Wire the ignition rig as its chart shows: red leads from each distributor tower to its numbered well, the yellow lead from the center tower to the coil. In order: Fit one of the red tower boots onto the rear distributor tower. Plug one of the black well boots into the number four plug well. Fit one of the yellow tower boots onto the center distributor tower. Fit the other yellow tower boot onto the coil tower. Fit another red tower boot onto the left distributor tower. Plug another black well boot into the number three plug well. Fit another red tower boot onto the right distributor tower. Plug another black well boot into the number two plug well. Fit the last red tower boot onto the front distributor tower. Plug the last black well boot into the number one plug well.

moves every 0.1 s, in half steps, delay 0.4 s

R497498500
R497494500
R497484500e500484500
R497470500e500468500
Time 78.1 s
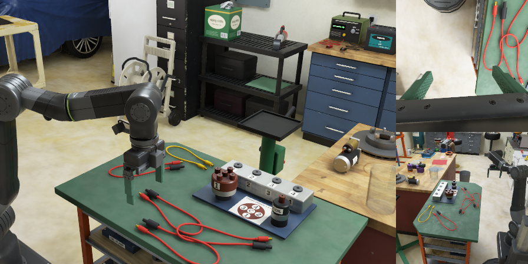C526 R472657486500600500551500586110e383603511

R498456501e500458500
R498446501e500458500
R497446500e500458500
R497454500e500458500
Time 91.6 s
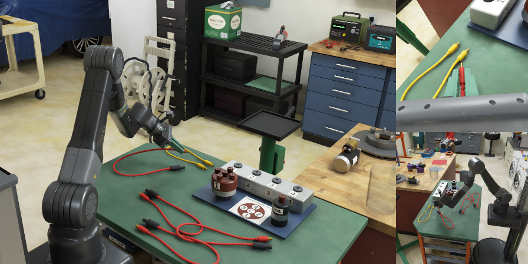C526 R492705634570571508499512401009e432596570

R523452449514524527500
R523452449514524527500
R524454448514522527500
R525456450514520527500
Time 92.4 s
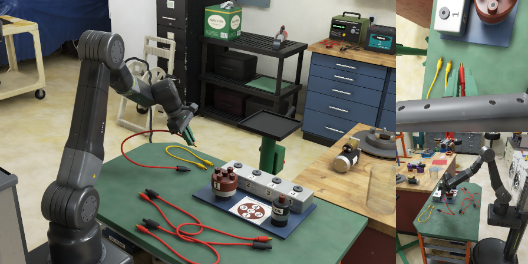C526 R501686613539592508460525412009e437580545

R532474462516520526500
R534480465514520527500
R534486468515520528500
R537492473517520527500
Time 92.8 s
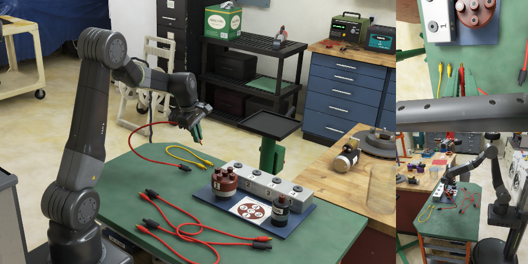C526 R507678604522596515442525423009e440577535

R540496476517520527500
R540500481517520527500
R542504482517520527500
R542510482517520527500
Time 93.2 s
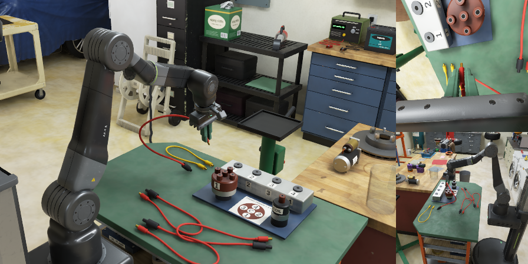C526 R514674597506597524426520435009e445577530

R544514483517520527500
R544522483518518524500
R544530483516518523500
R532542487514514517500
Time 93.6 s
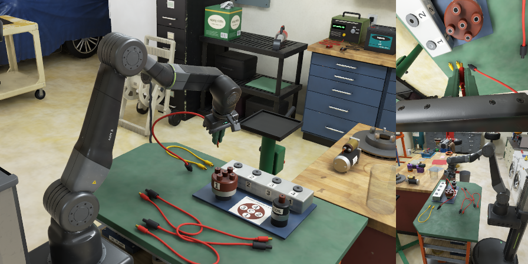C526 R523674592491593537414512450009e455579529

R519550492510508510500
R506544495
R500532497
R497516500
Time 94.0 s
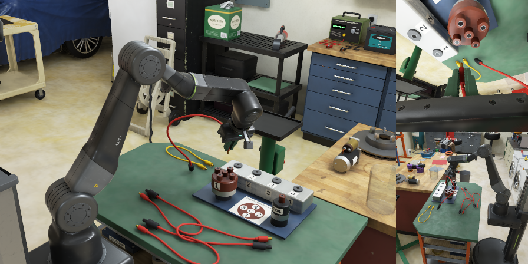C526 R533679589481584550407501463009e467585529

hold
hold
hold
hold
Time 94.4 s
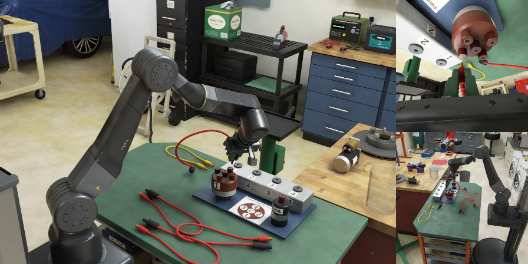C526 R536688588479581554406498466010e474589529

hold
R496498501
R494498502
hold
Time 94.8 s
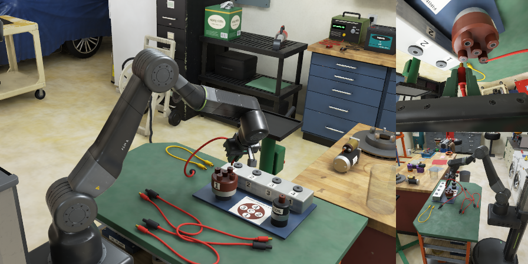C526 R536689588479581554406498466013e474589530

hold
hold
hold
R496500498
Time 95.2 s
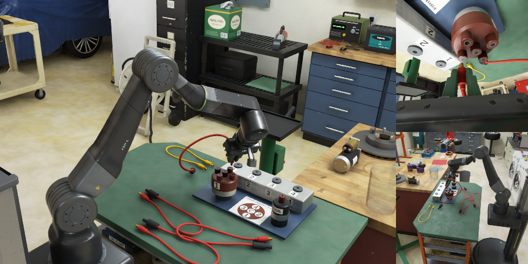C526 R536689588479581554406498466014e474589530

R494504499499500498500
R492508499499500496500
R493510500
R494510499
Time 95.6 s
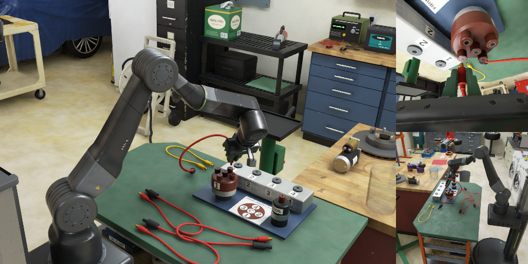C526 R536689588479581554406498466014e474589530

R497510500
R497510500
R497510500
R496510498
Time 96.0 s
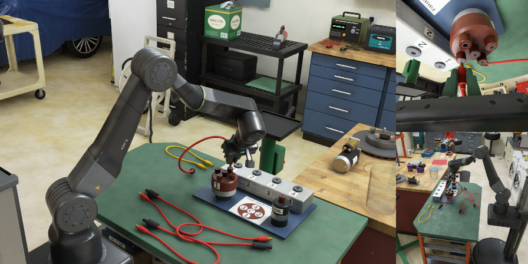C526 R535691588481582554406500466014e474589530

R497514500
R497514500
R497516500
R497520500
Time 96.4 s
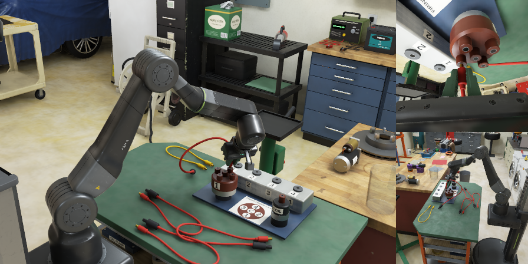C526 R535693588481582554406500466014e474590530

R497524500
hold
hold
R497512500
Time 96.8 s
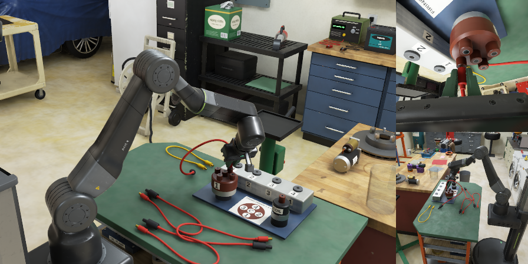C526 R535694588481581555406500466014e476591531

R497508500
R497502500
R497498500
R496494498
hold
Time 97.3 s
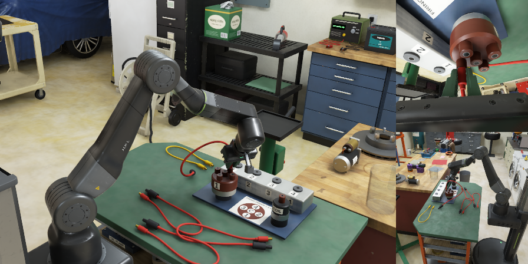C526 R535695588481581555406500466014e476591531

hold
R496498498
hold
hold
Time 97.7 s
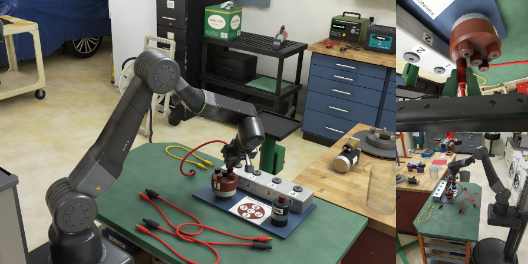C526 R535695588480582554406500466014e475590531

hold
R497498500500500500500
hold
hold
hold
R497498500500500500511
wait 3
R499496498
R500484490
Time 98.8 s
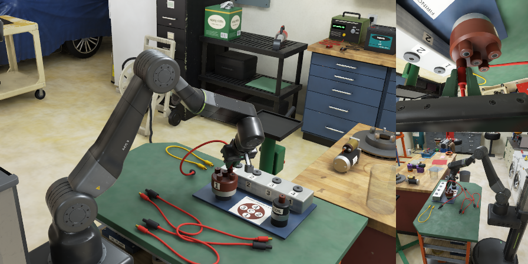C526 R535695588481582554406500467014e475590531

R502468482
R505450472500506503500
R507438465499512506500
R505440462498524511500
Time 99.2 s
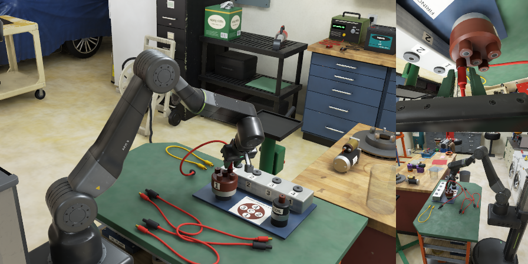C526 R535695588481582554406500466025e475590531

R499448464497538517500
R492456469498544521500
R490462475496546522500
R489466481498548524500
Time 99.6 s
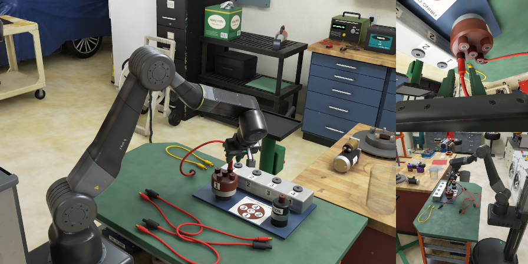C526 R536685583482582555404498471025e472586526

R488468487499548523500
R485468493498546521500
R484468502498546521503
R484468512501548522500
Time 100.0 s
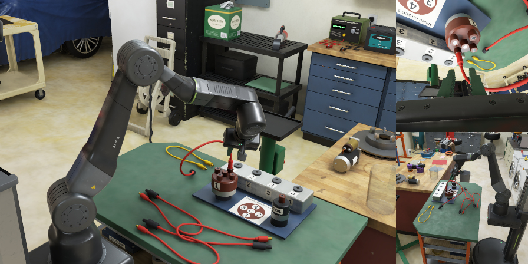C526 R536676576487581558401484501025e465581520

R484466522501548522500
R479468532501548522500
R478470541502548520500
R475474548502548520500
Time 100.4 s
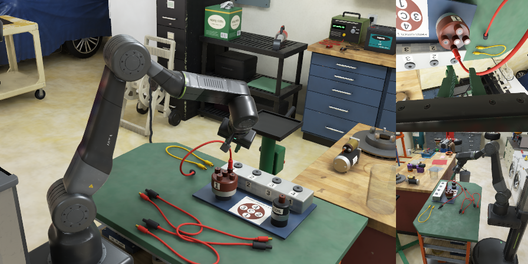C526 R533669575495580560412468535025e457577517

R472482550502548520503
R469492549501548522500
R467500546501548522500
R464512543500548520500
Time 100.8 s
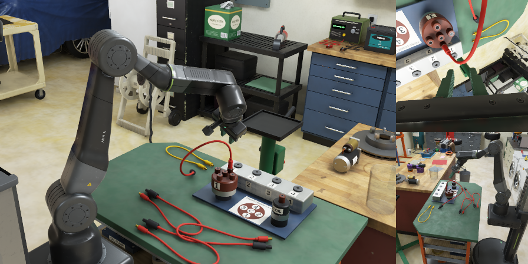C526 R530663581504579561436455562028e449574516

R462522540500548520503
R461534535502548520500
R462542530502548520500
R461548528501548522500
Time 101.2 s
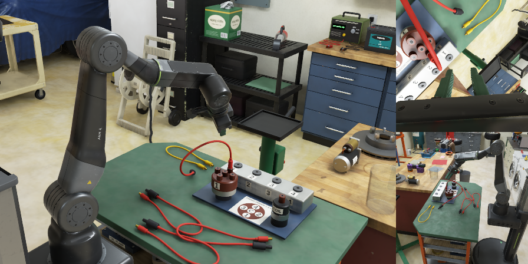C526 R524661592513580558469447579031e442573517

R461552528502548520500
R463556527502548520500
R466558525504548522500
R468558523505548524500
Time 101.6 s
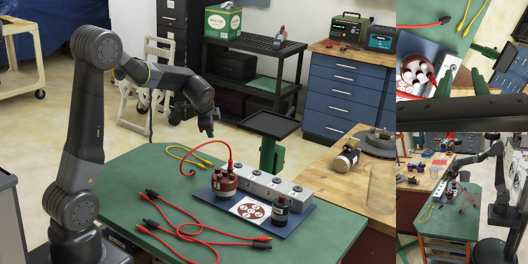C526 R516668600521583552507445583034e439573521

R469558522506548523500
R471560521506548523500
R470564519505548524500
R473566517504546522500
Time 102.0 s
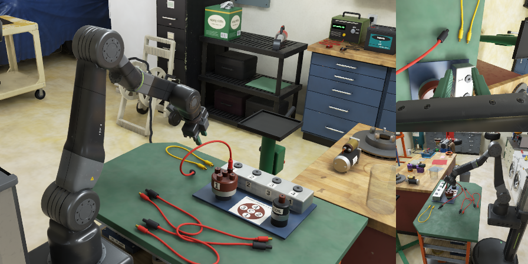C526 R508680606525586545543448574034e439575528

R477564519504542519500
R483564517504536516500
R490562517504528512500
R498550514503516508500
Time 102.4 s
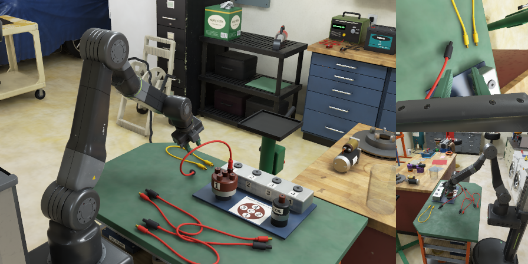C526 R502693611525588539574456551034e441578538

R503534510
R502516503
R500504500500500500500
hold
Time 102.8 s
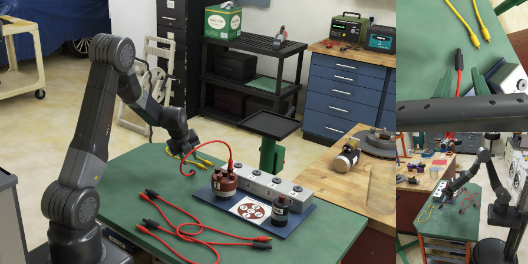C526 R498707615524591535590465528034e444585550

hold
hold
hold
R500498497
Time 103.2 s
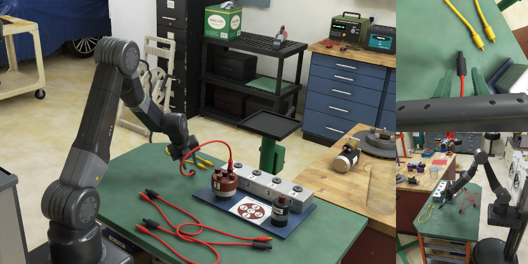C526 R499712617524591535591467525034e446587554

R502500496
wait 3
R500508503499500498500
R501520509497500500500
R504528512497500500500
R505530511
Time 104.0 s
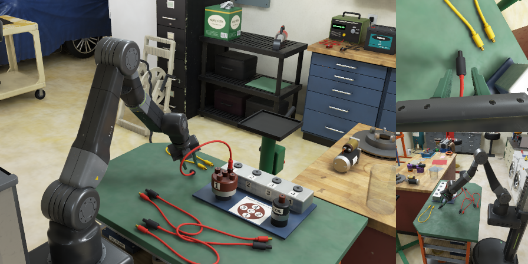C526 R499712617524591535591467525034e446587554

R503526508
R505522506
R504516505
R502514503
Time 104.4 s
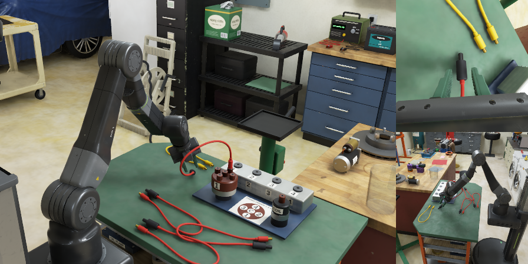C526 R500717619524591533591467526034e447590557

R501506502500500500500
hold
hold
R500498497500500500466
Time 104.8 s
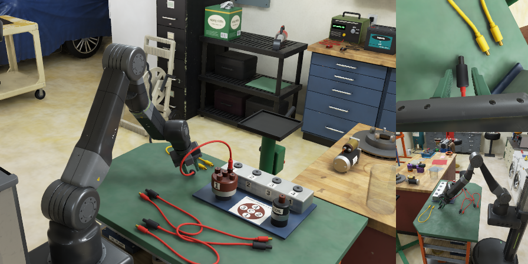C526 R501722621524591533591467526034e449594561

hold
hold
R499500498
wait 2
R499498498
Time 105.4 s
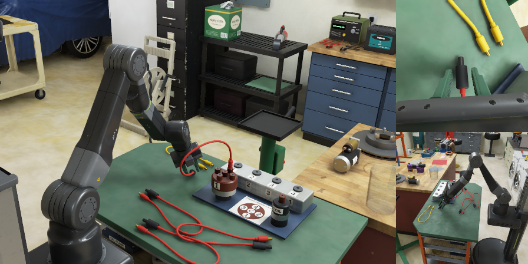C526 R501722621524591533591467526023e450594562

hold
hold
hold
R499484498
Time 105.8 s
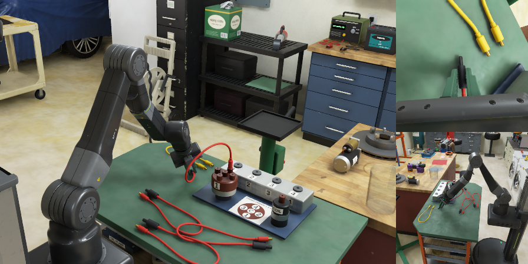C526 R501723621524591533591467526013e450595562

R502466496
R508448487498494497500
R515438477495488494500
R527434459493480487500
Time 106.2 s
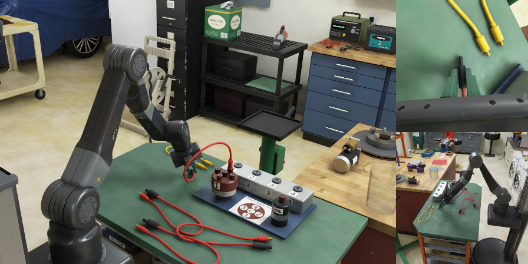C526 R501722621524591533591467526013e450594562

R535436443491474484500
R539440435490470483500
R541444434489470481500
R541446434488468479500
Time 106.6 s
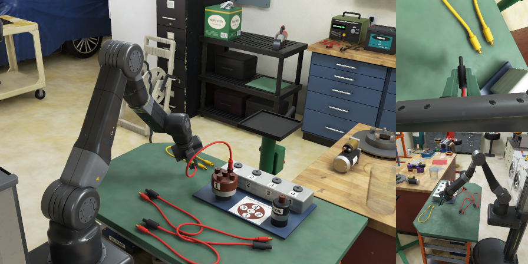C526 R503713619525591533589465530013e448589555

R540446432488468479500
R541446431488470479500
R543446430488470479500
R544444431488470479500
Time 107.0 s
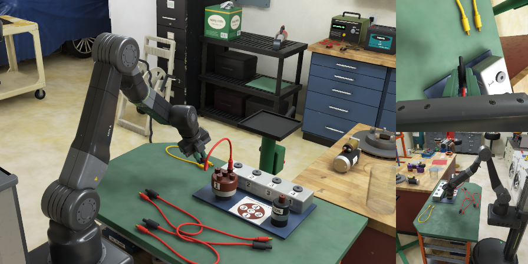C526 R512699604530590532573457553013e446580540

R545444433488470479500
R547446439486472478500
R551452444488472477500
R557460452488472477500
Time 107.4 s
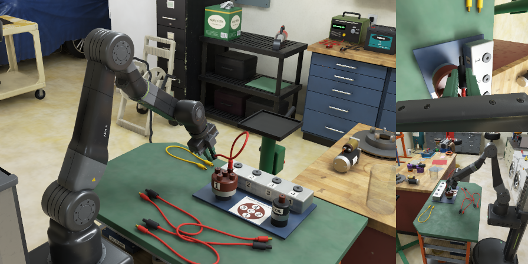C526 R521687590536588532551453572013e443575528

R560470460485472476500
R564480469485472476500
R570490477487472475500
R577500484486472478500
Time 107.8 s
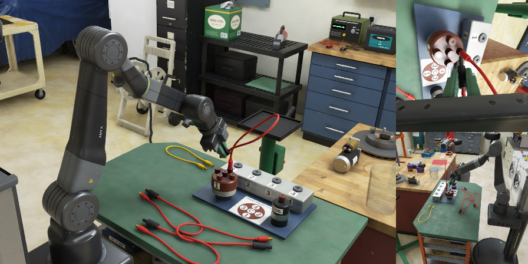C526 R530678578542585533530453583013e442573521

R580504492486472478500
R582510498485472476500
R586514503487472475500
R589518507486472478500
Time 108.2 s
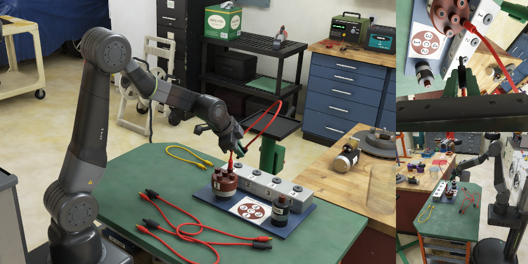C526 R544673571549580534503459591013e446574520

R589520510486472478500
R588524513488472477500
R587526514487472475500
R584536514487474475500
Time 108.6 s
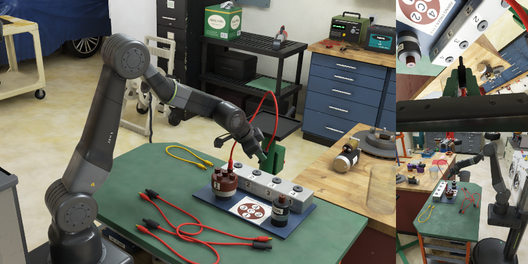C526 R562676571555575537478471593013e458579523

R577544514488476477500
R556552509491482484500
R531554505496490491500
R510544500498496494500
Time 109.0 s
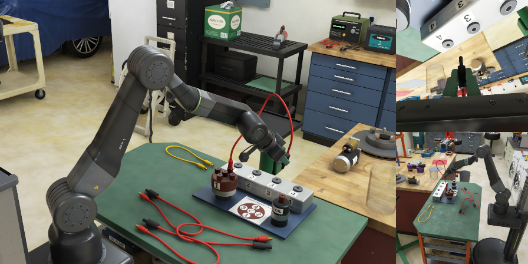C526 R582681573559570541455485588013e473588528

R500532500
R496516498
R497504500
hold
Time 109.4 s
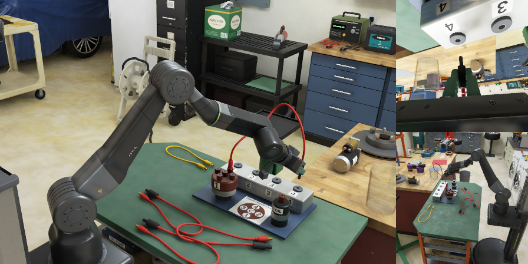C526 R595693575561565545443497582013e486598531

hold
hold
hold
hold
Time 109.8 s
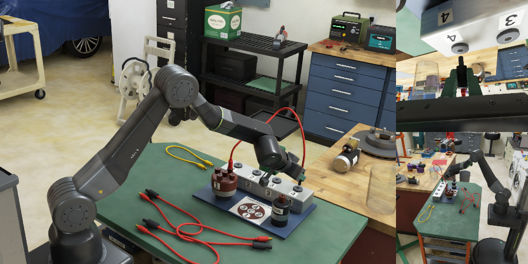C526 R596697575562565545442498582017e488601531

R496496501
hold
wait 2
R496500498
R493504497
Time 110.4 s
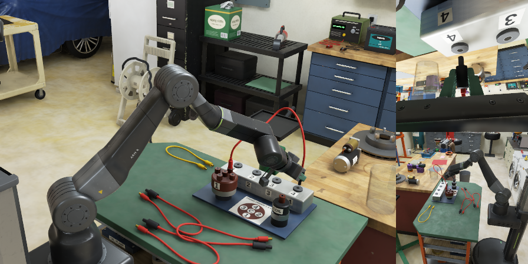C526 R596697575562565545442498582019e488600531

R492508496
R494508495499500498500
R495508496
R496508498
R497510500
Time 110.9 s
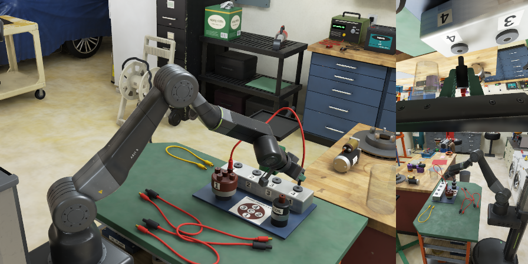C526 R595698575562565545442498582020e488600531

R497510500
R497510500
R497510500
R497512500
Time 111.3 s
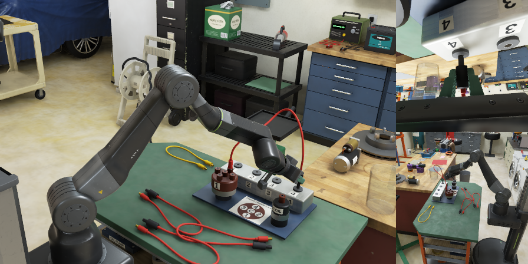C526 R595700575562565544442499582020e488601531

R497514500
R497516500
R497514500
R497516500
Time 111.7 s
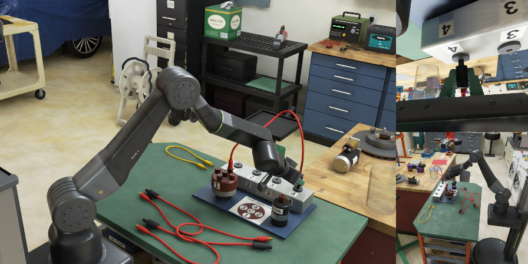C526 R595702575562564545442499582020e490602532

R497520500
R497524500
R497524500
R497516500
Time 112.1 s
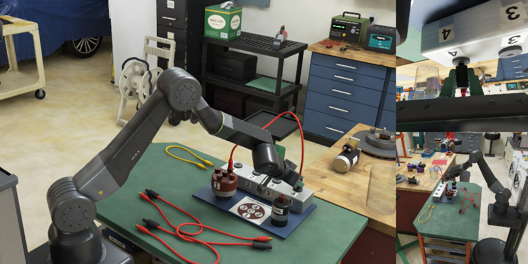C526 R595704575563564545442499582020e490603532

hold
R497510500
R497506500
R497500500
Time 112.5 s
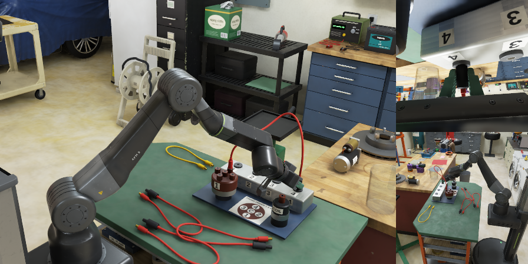C526 R594705575563563545442500582020e491604532

R497496500
R497494500
hold
hold
R497494500502498499511
